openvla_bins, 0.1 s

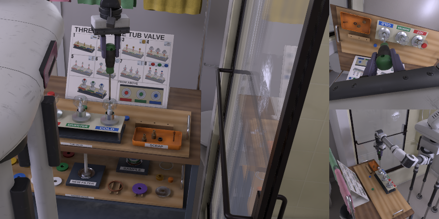R -173 -179 1301, -7 85 51, -93 12 -34, 31. Base. Camera 1700, 7 -85 -52

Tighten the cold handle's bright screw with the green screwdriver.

128 128 128 131 90 105 49 128 128 128
